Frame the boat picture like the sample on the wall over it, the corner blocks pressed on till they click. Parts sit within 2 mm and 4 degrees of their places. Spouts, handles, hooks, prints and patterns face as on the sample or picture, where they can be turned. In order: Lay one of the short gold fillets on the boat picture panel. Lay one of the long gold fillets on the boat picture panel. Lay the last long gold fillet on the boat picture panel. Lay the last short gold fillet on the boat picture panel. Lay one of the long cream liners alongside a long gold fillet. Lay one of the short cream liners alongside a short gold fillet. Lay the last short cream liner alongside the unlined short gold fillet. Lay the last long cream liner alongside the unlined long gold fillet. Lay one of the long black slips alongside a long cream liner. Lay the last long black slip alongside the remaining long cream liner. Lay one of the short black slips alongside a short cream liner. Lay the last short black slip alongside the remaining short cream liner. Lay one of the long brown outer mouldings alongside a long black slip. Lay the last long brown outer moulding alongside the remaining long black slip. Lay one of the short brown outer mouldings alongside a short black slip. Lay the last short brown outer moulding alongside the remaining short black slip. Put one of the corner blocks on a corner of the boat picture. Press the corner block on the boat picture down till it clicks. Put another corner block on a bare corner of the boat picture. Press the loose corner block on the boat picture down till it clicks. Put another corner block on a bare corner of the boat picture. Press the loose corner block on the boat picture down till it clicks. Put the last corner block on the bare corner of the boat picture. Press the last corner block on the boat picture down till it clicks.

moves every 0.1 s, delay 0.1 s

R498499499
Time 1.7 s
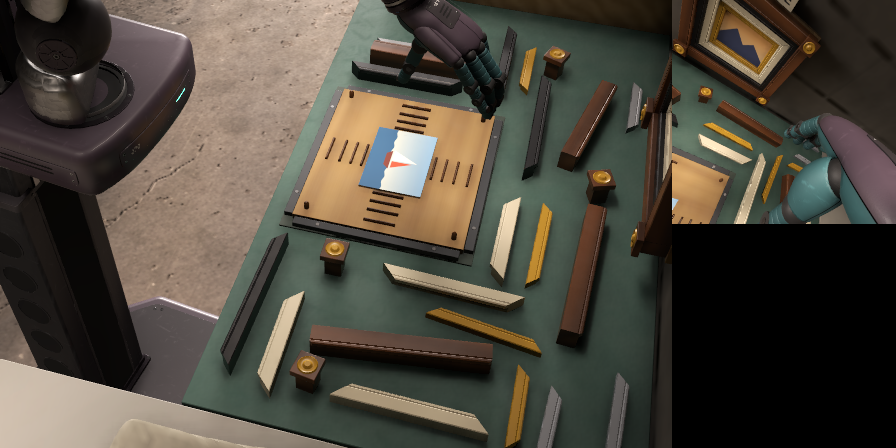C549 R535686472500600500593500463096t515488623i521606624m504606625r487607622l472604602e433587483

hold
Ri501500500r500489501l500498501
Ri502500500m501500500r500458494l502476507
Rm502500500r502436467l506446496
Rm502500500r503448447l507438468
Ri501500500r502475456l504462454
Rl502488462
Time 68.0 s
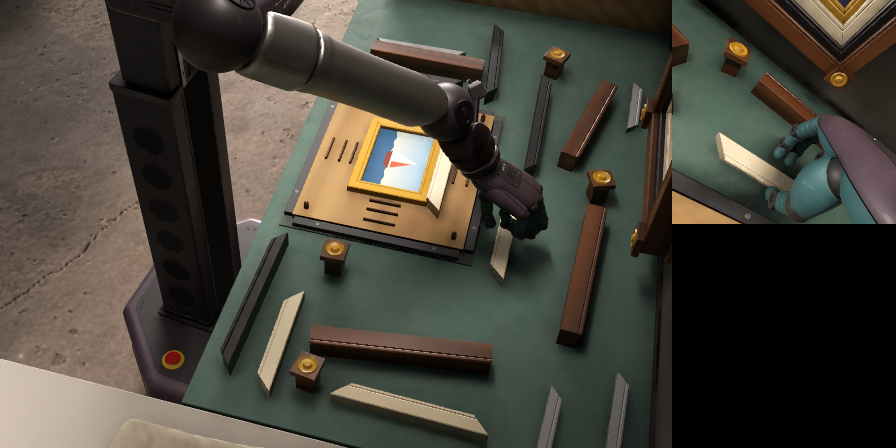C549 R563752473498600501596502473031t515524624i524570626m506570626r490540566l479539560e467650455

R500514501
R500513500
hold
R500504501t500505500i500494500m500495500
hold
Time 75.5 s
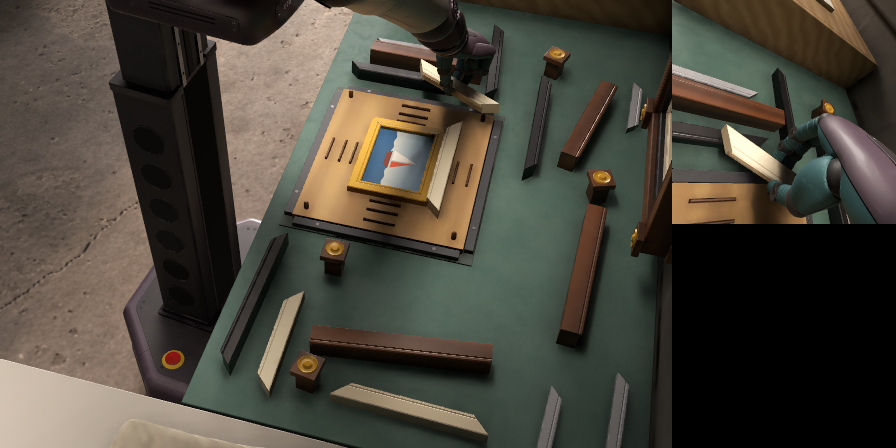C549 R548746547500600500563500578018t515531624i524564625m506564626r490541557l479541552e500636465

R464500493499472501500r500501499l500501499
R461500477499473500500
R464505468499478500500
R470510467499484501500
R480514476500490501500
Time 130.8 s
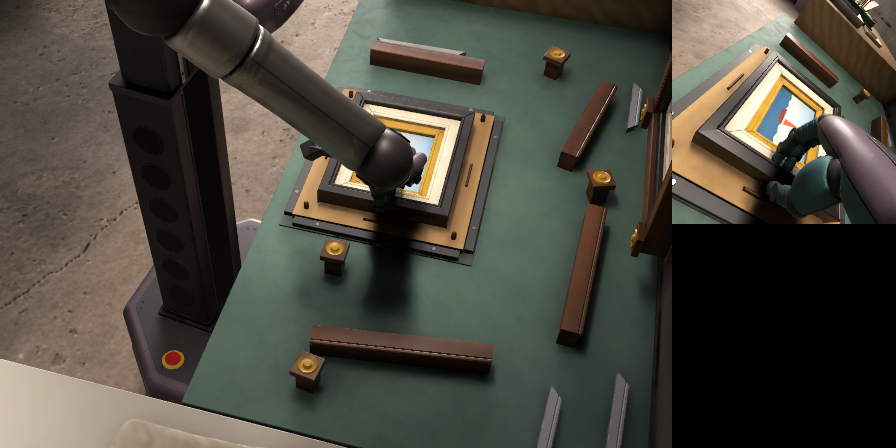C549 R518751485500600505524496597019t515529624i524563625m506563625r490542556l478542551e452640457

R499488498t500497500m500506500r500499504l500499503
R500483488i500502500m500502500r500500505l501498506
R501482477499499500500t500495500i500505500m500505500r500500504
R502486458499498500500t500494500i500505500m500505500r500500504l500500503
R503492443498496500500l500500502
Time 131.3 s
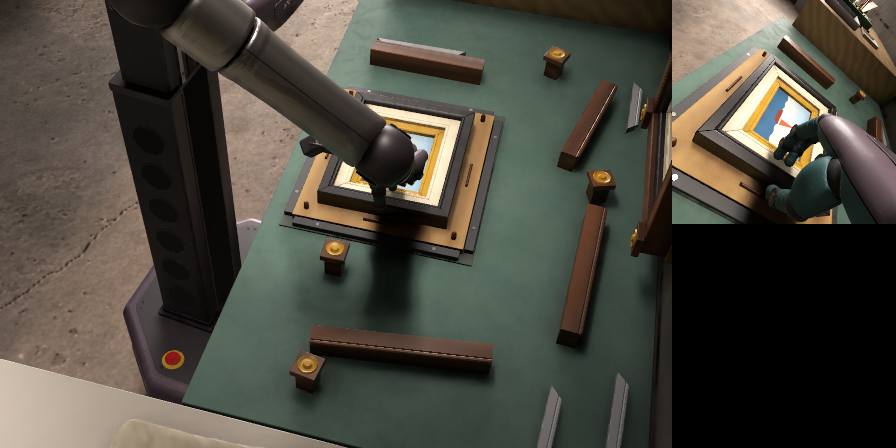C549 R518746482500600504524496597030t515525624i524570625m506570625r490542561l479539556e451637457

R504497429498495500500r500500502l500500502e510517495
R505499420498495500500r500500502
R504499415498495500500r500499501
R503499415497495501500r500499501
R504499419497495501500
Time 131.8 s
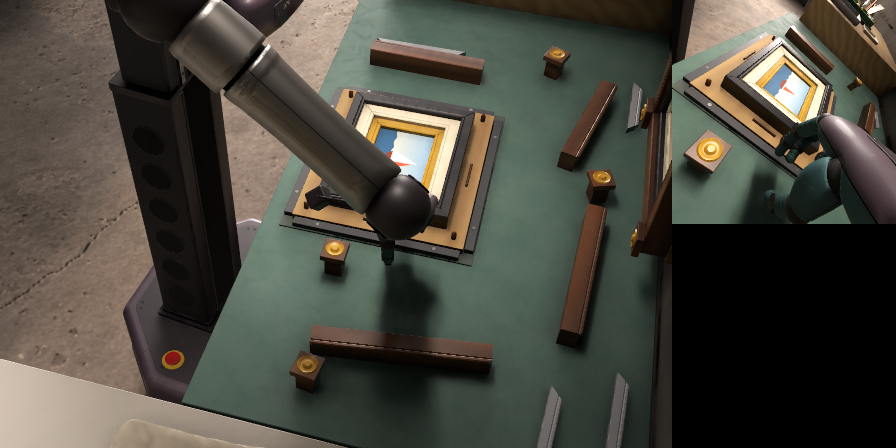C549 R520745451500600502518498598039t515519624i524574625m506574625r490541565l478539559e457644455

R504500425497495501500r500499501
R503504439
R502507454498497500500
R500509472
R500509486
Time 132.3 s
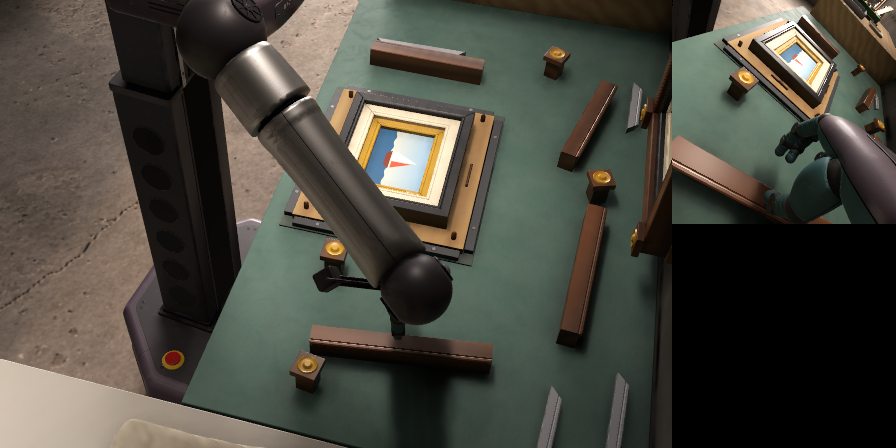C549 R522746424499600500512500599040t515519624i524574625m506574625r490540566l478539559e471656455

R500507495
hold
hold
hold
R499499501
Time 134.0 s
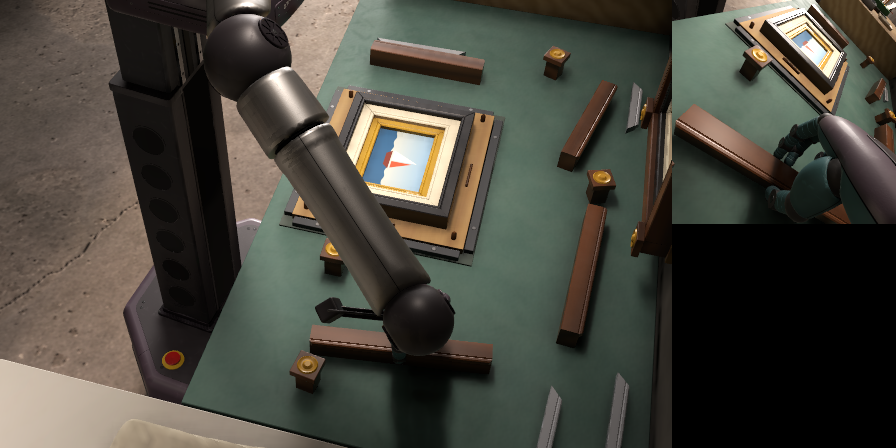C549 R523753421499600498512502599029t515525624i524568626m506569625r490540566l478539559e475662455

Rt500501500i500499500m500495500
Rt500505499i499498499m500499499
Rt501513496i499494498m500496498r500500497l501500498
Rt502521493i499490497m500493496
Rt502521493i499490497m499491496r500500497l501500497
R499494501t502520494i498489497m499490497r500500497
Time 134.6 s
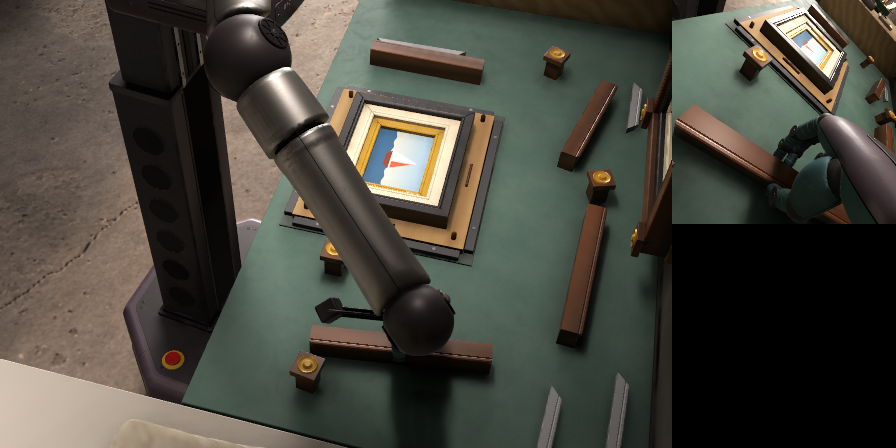C549 R523753421499600498512502599025t515527624i524567625m507567625r490540564l479539557e475662455

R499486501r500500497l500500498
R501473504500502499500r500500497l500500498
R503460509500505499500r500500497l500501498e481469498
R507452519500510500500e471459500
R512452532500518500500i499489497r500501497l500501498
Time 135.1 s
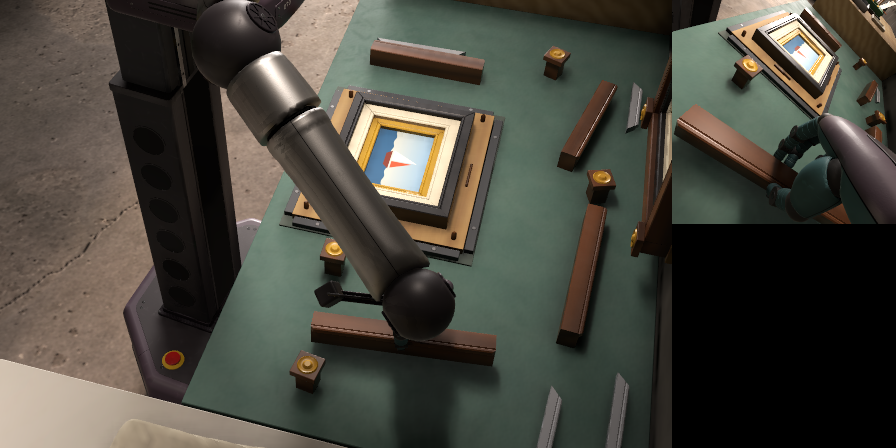C549 R523743423500600498516502599025t515527624i523567625m506567625r491540559l479540554e469653455

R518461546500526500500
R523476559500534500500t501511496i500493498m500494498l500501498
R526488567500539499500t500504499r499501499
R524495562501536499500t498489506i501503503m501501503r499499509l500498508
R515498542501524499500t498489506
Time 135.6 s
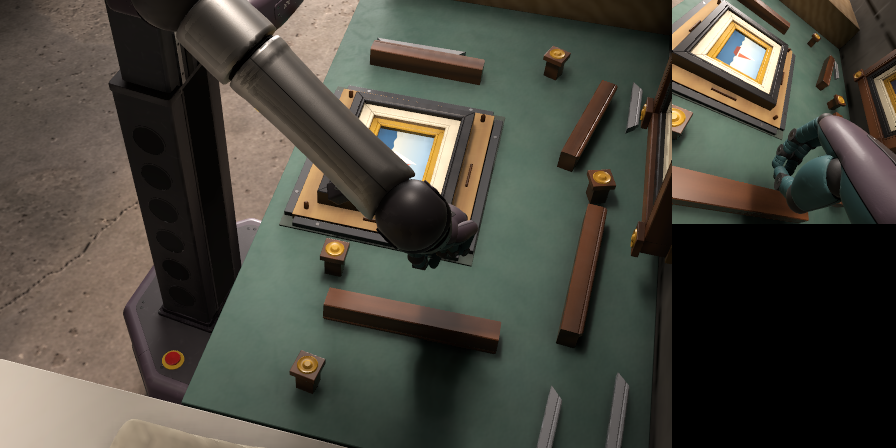C549 R531733442498600497552503585000t517546619i523556623m506556622r490541557l478541552e457638456

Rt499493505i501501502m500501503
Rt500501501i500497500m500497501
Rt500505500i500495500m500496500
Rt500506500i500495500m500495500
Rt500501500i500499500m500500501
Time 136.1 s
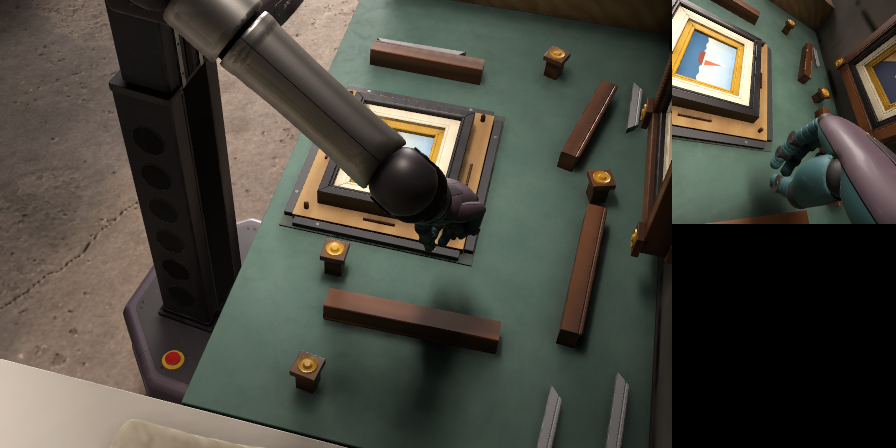C549 R534733449499600499564502576000t515540624i524555625m506554625r490540566l478539560e453632458

R499499500500499500500t500483500i500516500m500516500
R498499498500497499500t500476500i500520500m500523500
R496499494501494499500i500519500
R493499489503490498500
R491499483504486497500
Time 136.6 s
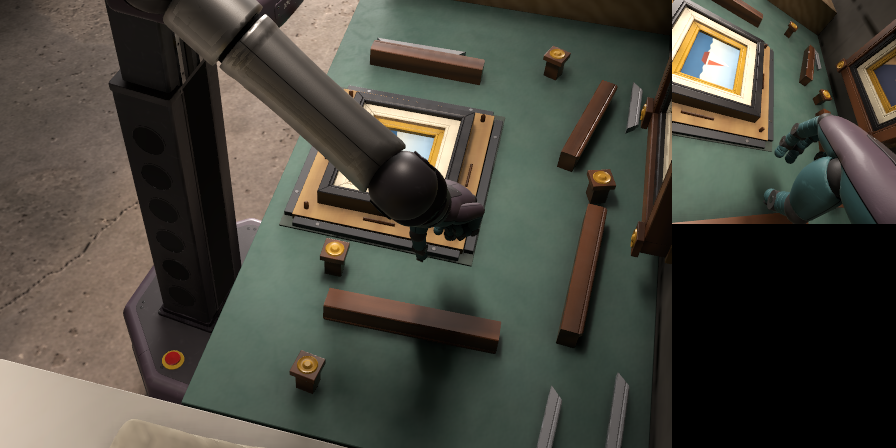C549 R533733448499600499561501579040t515519625i524574625m506575626r490540566l478539560e453633458

R489500479506482496500
R488501476506479496500
R487502475507478497500
R488509477507479497500
R490518480506482498500
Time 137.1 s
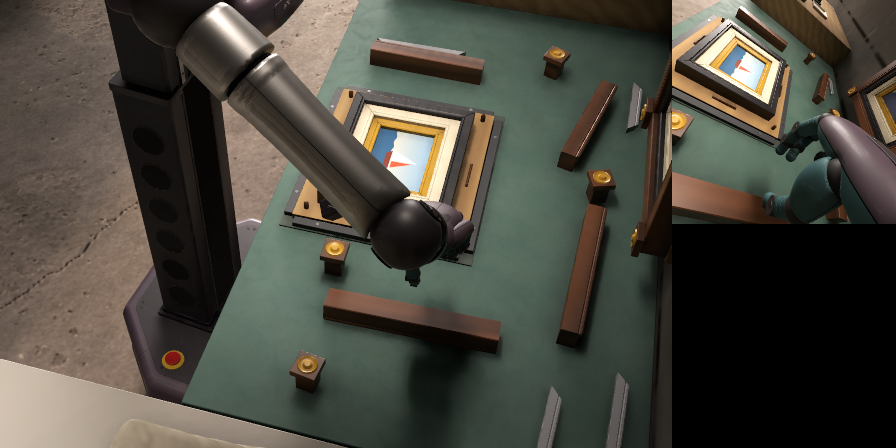C549 R529734438504600509536490593044t515517624i524576625m506577626r490540566l478539560e459645455

R492529485505486499500
R494536490503490500500
R496535495502494500500
R497530498
R498520500
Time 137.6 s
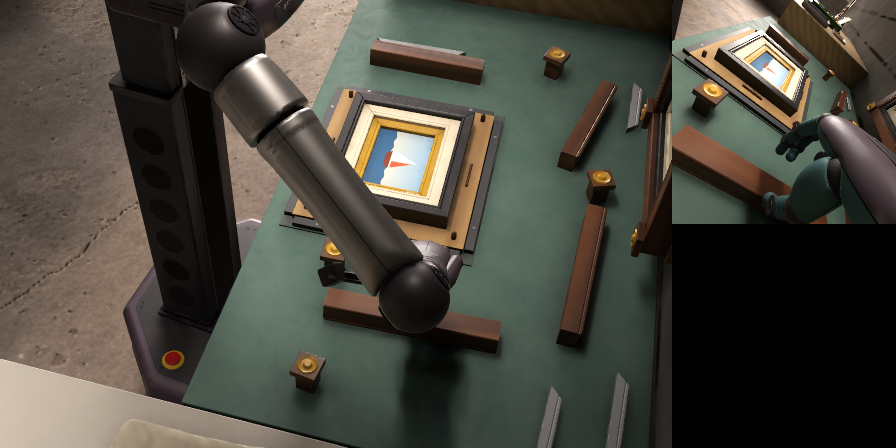C549 R527746433503599515523485596044t515517624i524576625m506577626r490540566l478539560e469659455

hold
hold
hold
hold
R500504502499500500500
R501509503
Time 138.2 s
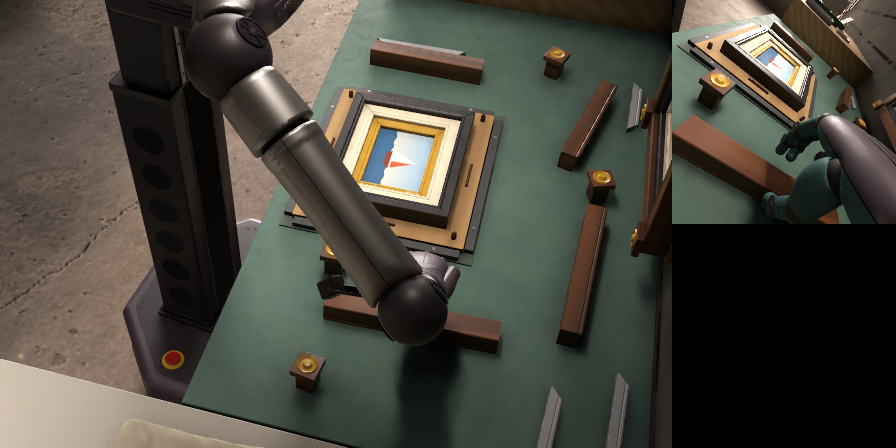C549 R526749433503599515523485596044t515517624i524576625m506577626r490540566l478539560e469661455

R501514503
R501515503
R501512503
R500508503t500506500i500495500m500495500
hold
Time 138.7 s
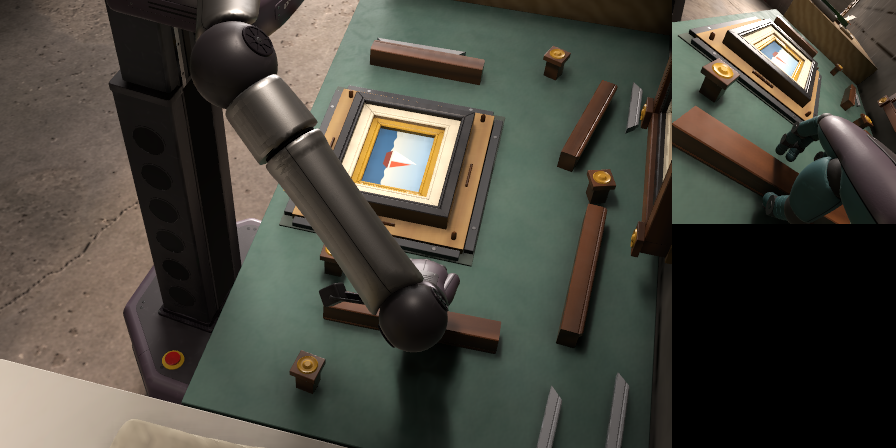C549 R527754434503599514523485596044t515517624i524576625m506577626r490540566l478539560e471664455

Rt500506500i500495500m500495500
Rt499500500i500495500m500494500
R500499501t500500499i500499500m500499500
Rt501508498i500496499m500496498r500501499l501500499
Rt502518496i499494498m500494497r501500497l501500497
Rt502523494i499491497m500491496
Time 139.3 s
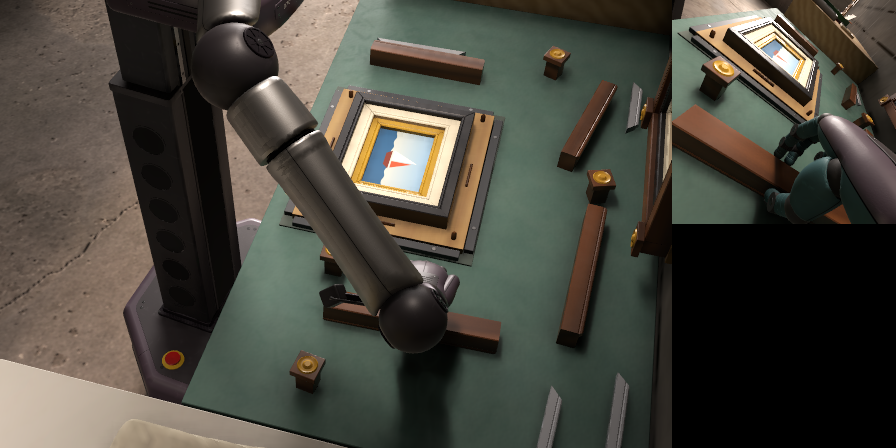C549 R527755434503599514523486596033t515522624i524570625m506570625r490540565l479539559e471665455

Ri499491498r500500497
R499493501499500500500i499490498m499490497r500500497l501501497
R499486501498500500500t501520495r500500497
R500479502495500501500t501517496r500500497
R500476503490500502500t502516496i499491498m500488496r500500497l500500498
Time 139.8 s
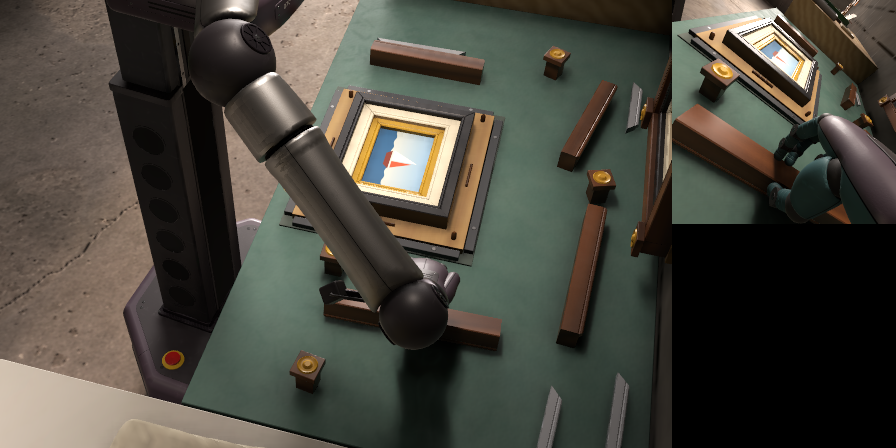C549 R527753434503599513523487596026t515528623i523568625m506570625r490540561l479540555e470663455

R501479505483500503500e482458499
R500487506477501505500t502518495i499490498m500487496r500501497l500500498e483452502
R501494508471501507500e491450504
R501497508467501508500e501444508
R502499509465501509500r499501499l500501499
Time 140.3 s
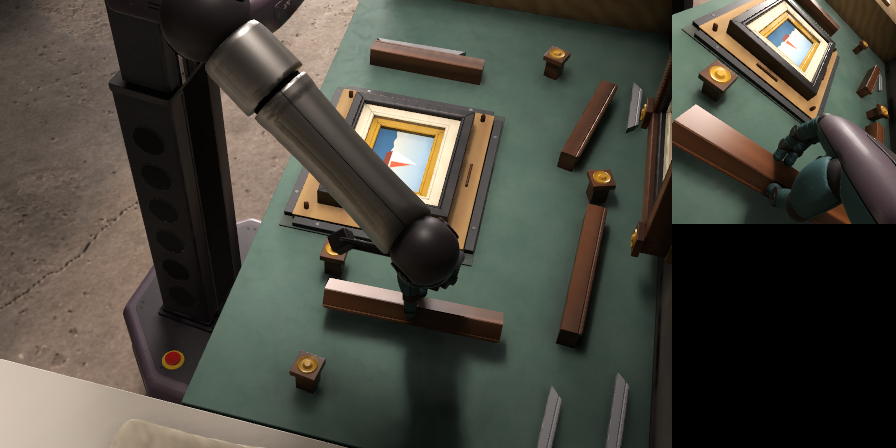C549 R527748434496599485523515596026t515527624i524567625m507570626r491541557l479540552e465647455

R502500509465501509500
R502501509467501508500
R502502508470501507500m499487495r500502499l500501499
R502506506476500505500
R501511505482500504500
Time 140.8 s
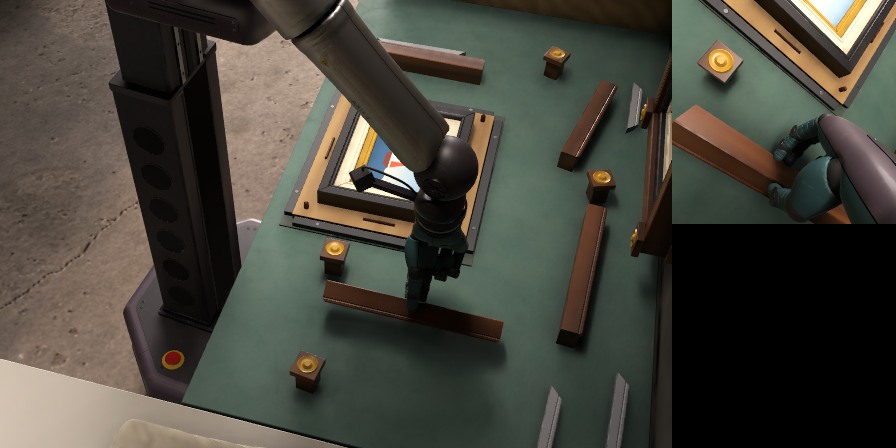C549 R527748436485581443520559578026t515527624i523567625m506570626r490542556l478541551e476626461

R500514503489500502500
R500514502494500501500
R499512501
R500510501
R499507501
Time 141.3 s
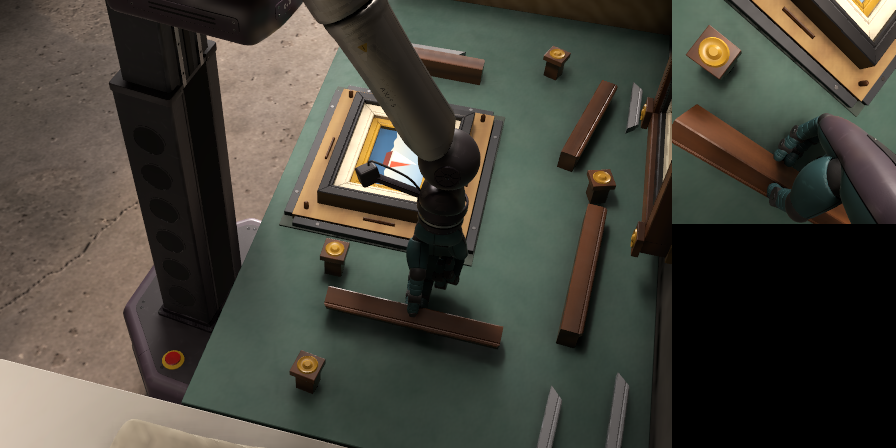C549 R527753436483572433518569570026t515527624i523567625m506570626r490543556l478542551e488623465

R500505502t502513497i499493498m500490496
Rt500505499i500498499m500497499
R500502502502500499500t500499500i500501500m500501500
R500501502505500499500t500498500i500504500m500504500
R499500503507500498500t500497500i500505500m500506500
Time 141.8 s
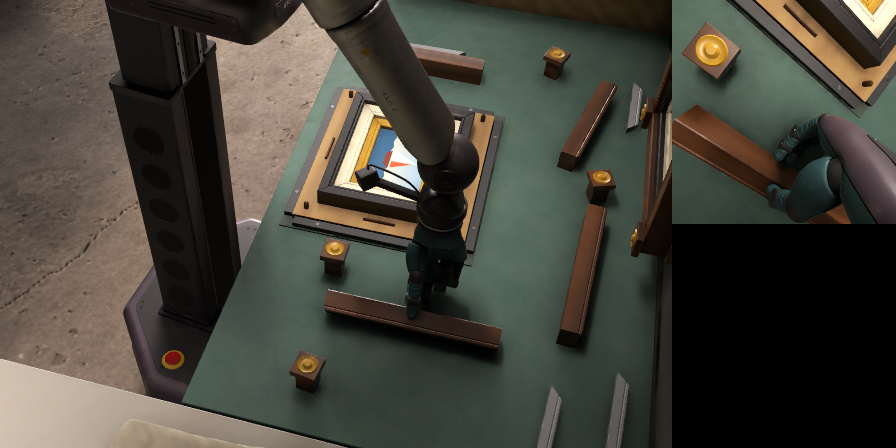C549 R528755436483573434518569570028t515525624i523568625m506570626r490543556l478542551e489624465

R499498503509500498500
R499496504510500497500t500498500
R500496504510500497500i500501500
R501495504510500497500t500498500i500501500m500499500r500499502l500499501
R501496504508500498500r500498506l501498505
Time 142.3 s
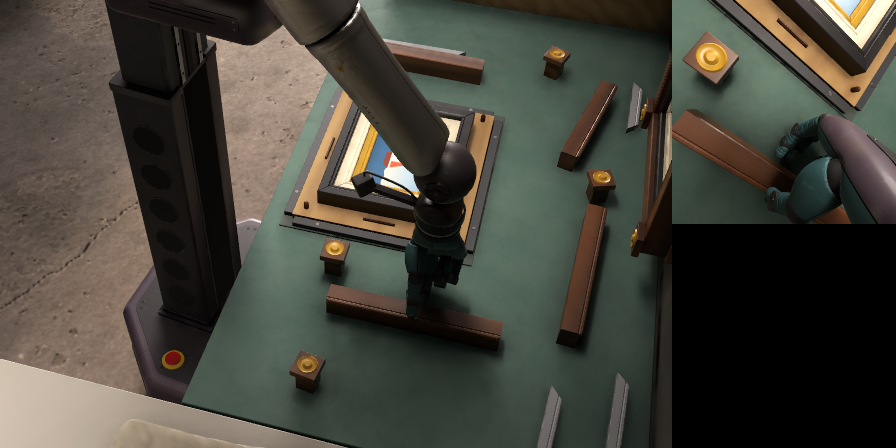C549 R528754438486582444521557579036t515522624i523572625m506575626r490543556l478541551e480628461

R501496504506500498500t500494501i500505501m500503500r500498505l500498504
R500494504r500497505
R500490504i500504500r500498503l501499503
R500482504r500499503l501499503
R500475504
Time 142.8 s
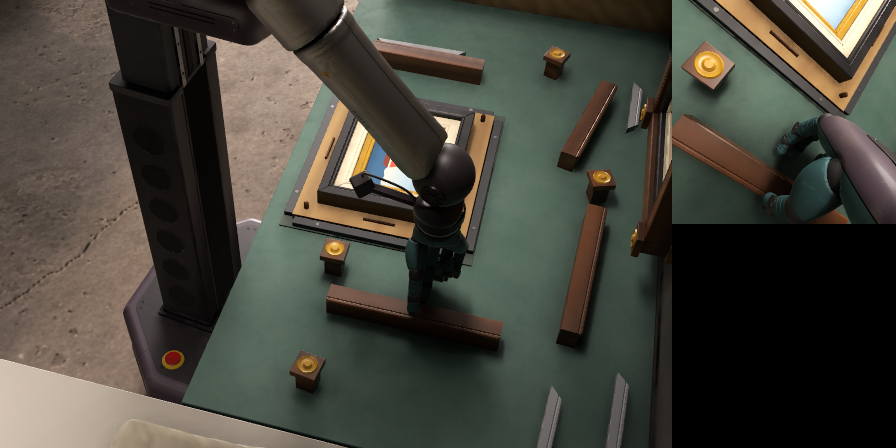C549 R528752439487585449522553582045t515517625i523577626m506578626r490539563l479539556e476629460

R500473505r500500502l500500502e493483505
R500476504r500501501e494485505
R500484503r500501501e496492503
Rr500501501l500501501
hold
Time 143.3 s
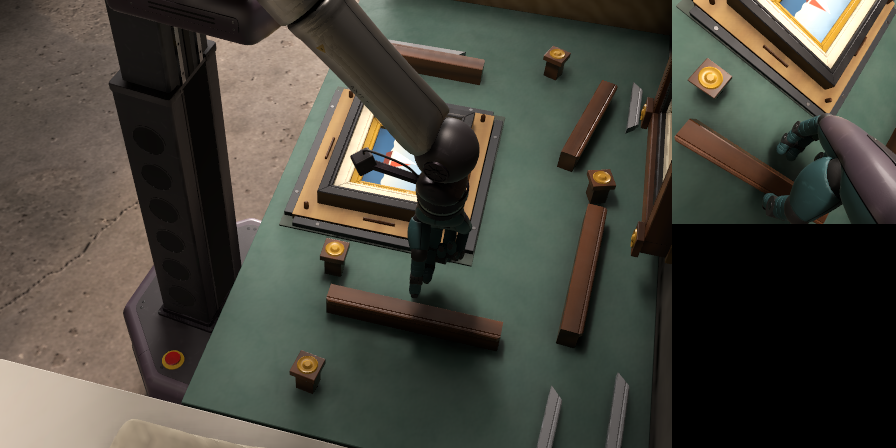C549 R529744440487585449522553582046t515516625i523578625m506578626r490540565l479539559e474622462

hold
hold
R499499500502500500500
R498499498505500499500
R498499495510501498500
R497499493515501496500t500501499m500499499
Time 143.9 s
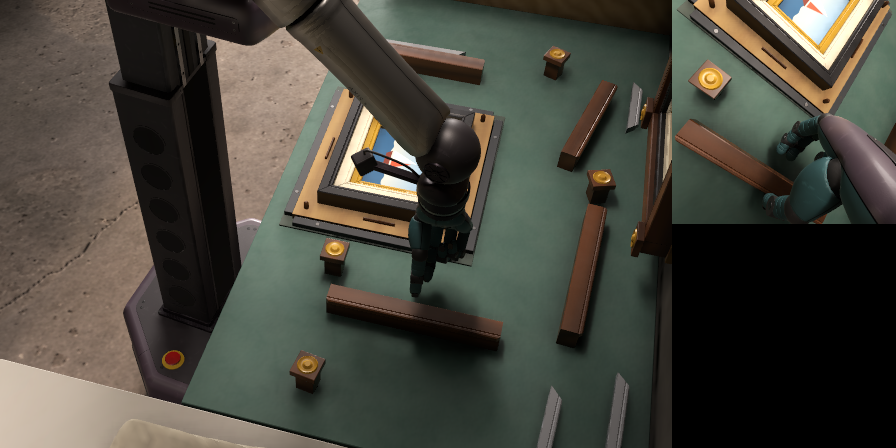C549 R528743440487587453522549584046t515516625i523578625m506578626r490540566l479539560e472624461

R496498490521500494500t500507499i500497500m500496499r500500499l500500499
R495498487525500493500t500503500m500497500r499500500l501500500
R495498486527500493500t501507499i500496499m500496499r500500499l500500499
R496500487526500493500t500499500i501500500m500500501r500500501l500500501
R497505490521500494500i501500500
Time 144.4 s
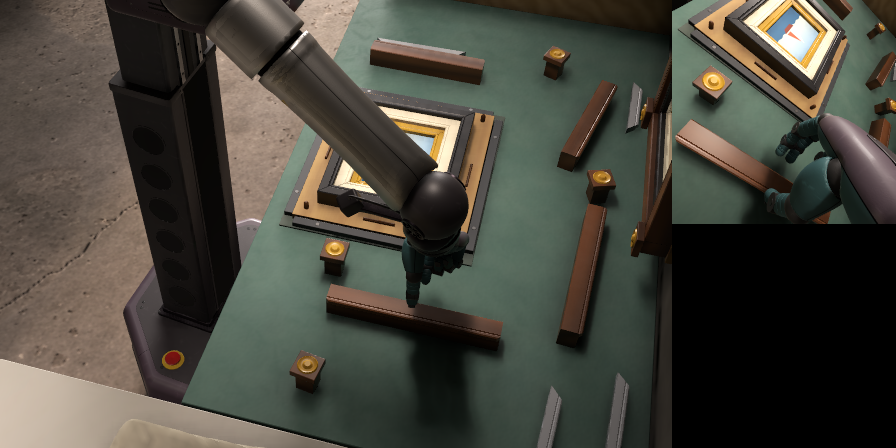C549 R527743436495598483525517595036t515523624i524574625m506574625r490540566l478539559e464640456

R497510493516500496500i500500501m500501501
R498513497510500497500
R498513499
R499509501
R499505501
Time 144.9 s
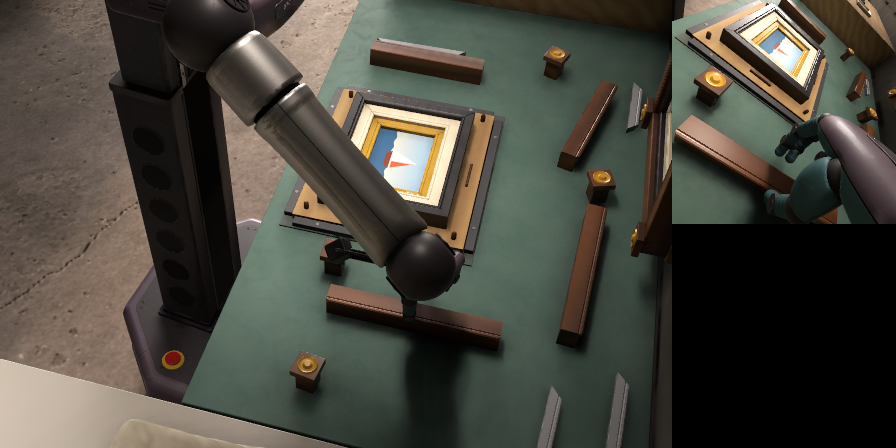C549 R527747434499600498525502597039t515520624i524574626m506575626r490540566l478539560e465650455

hold
hold
hold
R500505501
R501510501
R501514501
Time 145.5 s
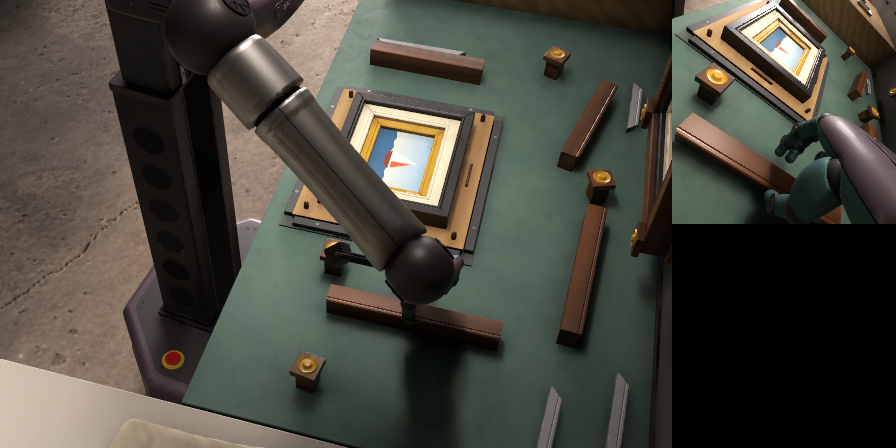C549 R527749434499600498525502597039t515520624i524574626m506575626r490540566l478539560e465651455

R500513501
hold
R499504501t500504501i500494500m500494500
hold
Rt500505500i500494499m500494499
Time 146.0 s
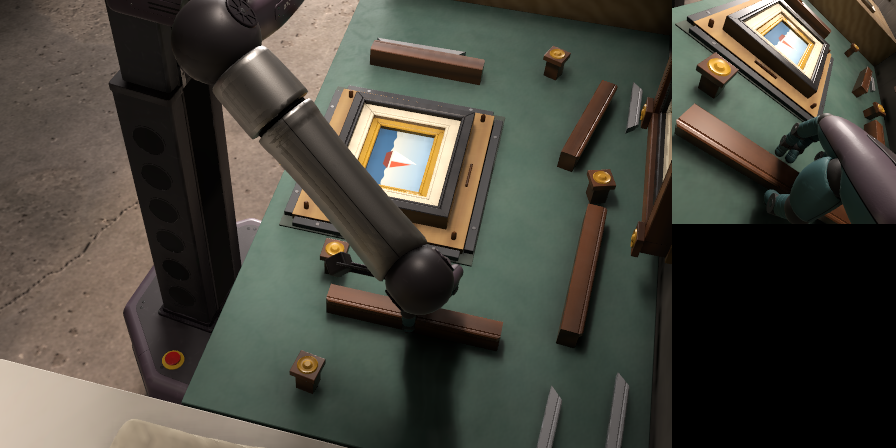C549 R527753434499600498525502597038t515520624i524573626m506574626r490540566l478539560e467654454

Rt500506500i500494500m500494500
R500499501t500506500i500499500m500494500
Rt500501500m500499500
Rt501509498i499497499m500497498r500500499l501500499
Rt501517495i499492498m500493497r500500497l501500497
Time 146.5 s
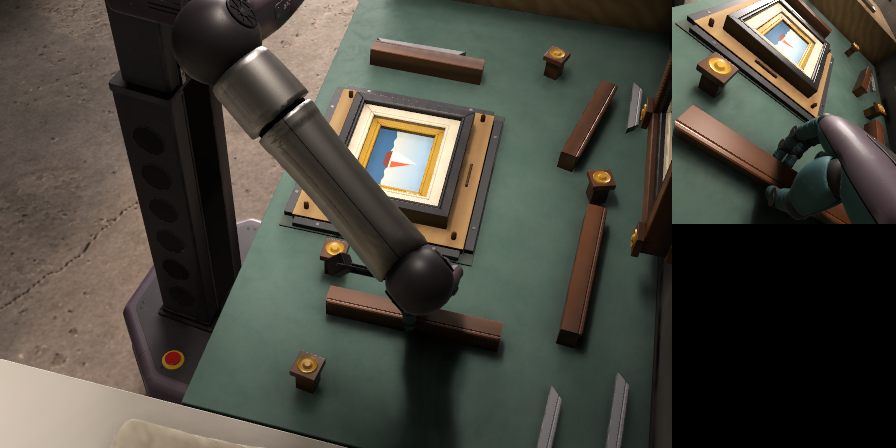C549 R527753434499600498525502597027t515525625i524568626m506567626r490540566l478539560e467654454

R500498502t502522493i499489497m500490496
R499490502r500500497
R500480502500501500500t502521493i499488496m499488495r500500497l500500497
R506465505500504500500r500500497e492478501
R514455510500508500500i498488497r500500497e490472502
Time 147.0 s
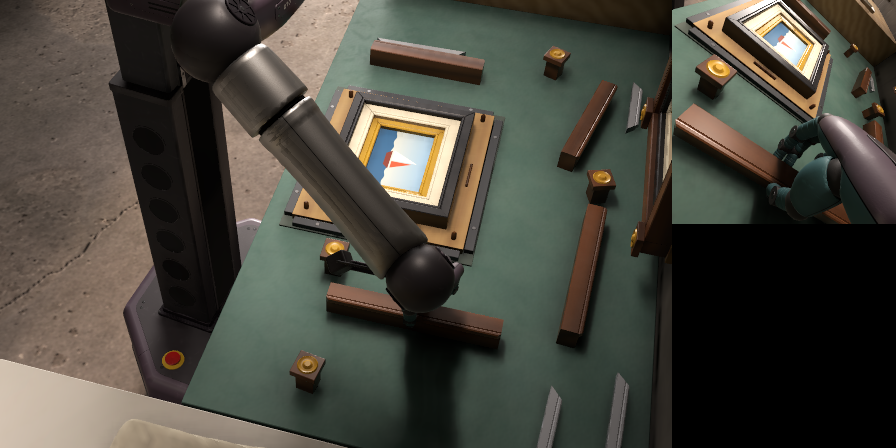C549 R527750434499600498526502597024t515527624i524566625m507567625r490540562l479540556e466651455

R527452520500516500500t502522493r500500497l501501498e491467503
R539456531500524500500
R550469544500533500500r500501497l500501498
R555482554500539500500
R553492562500544499500
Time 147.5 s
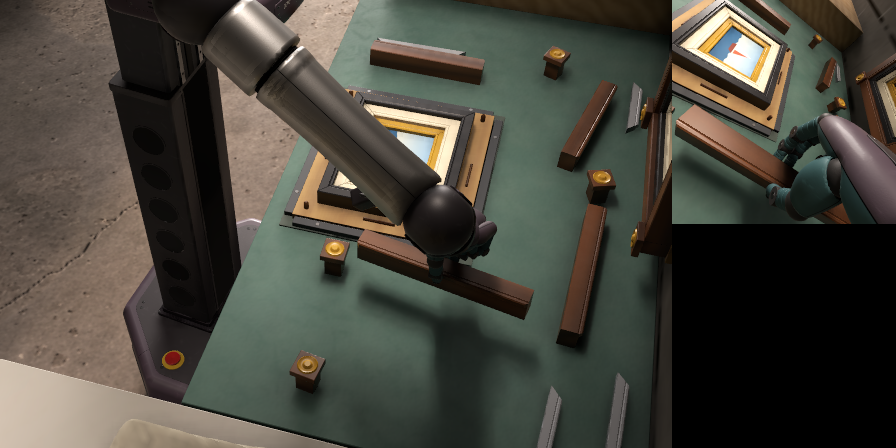C549 R541734445498600498552503585024t515527624i523566626m506566625r490541558l479541553e463637456

R548496567500546499500m500489496r499501499l500501498
R538498571500547499500
R529498574500546499500
R518499577500546499500r500501499
R509499578500546499500
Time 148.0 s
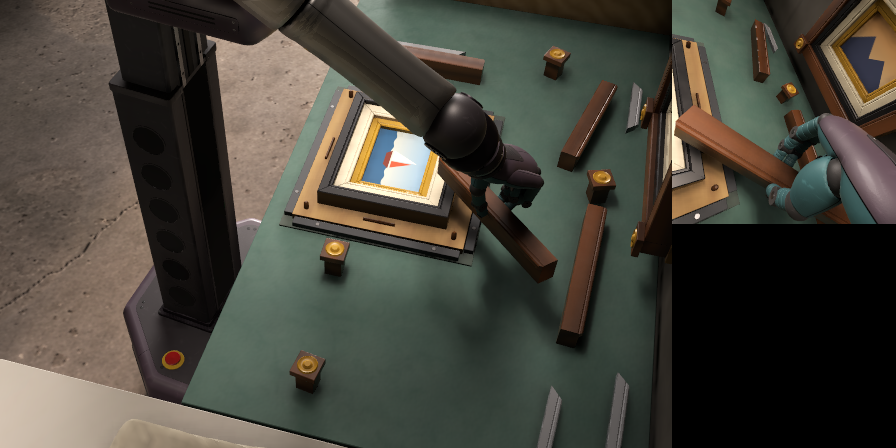C549 R557733469497600499590503544024t515527624i523566626m507566625r490542557l478542551e469623461

R500499575500544499500
R493499568500540499500e567460553
R489505554499533499500
R487514540499525499500
R490525524499515500500
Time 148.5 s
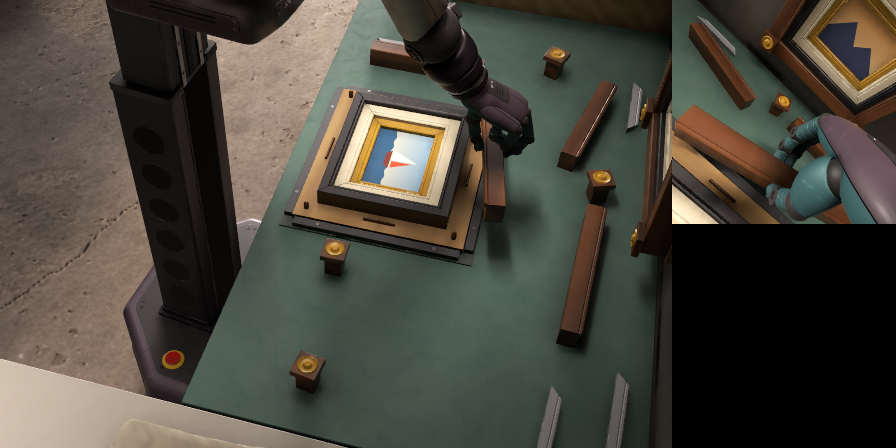C549 R558734498498600502599502488024t515527624i523566626m507566625r490542556l478542551e494603480

R494531513
R497530505
R499525502500501500500
R499516501
hold
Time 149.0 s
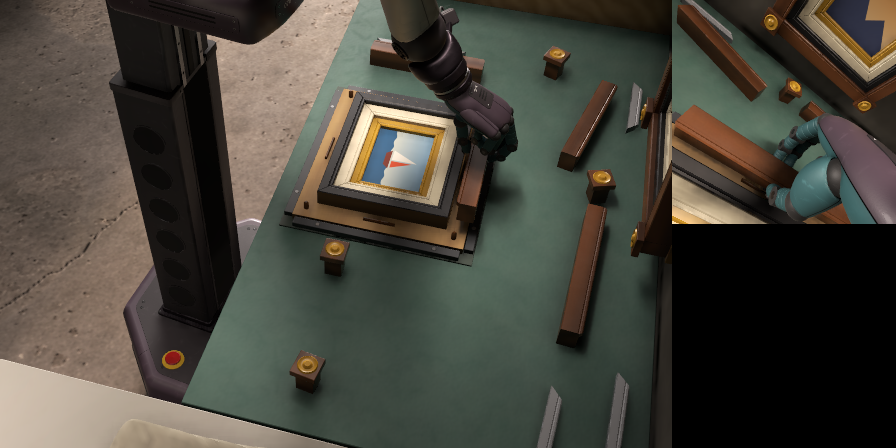C549 R555745504498600501597502474024t515527624i523566626m507566625r490542556l478542551e506614479

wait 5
R499499500
hold
hold
R496500500500500499500
R493501500501500498500
R491502501
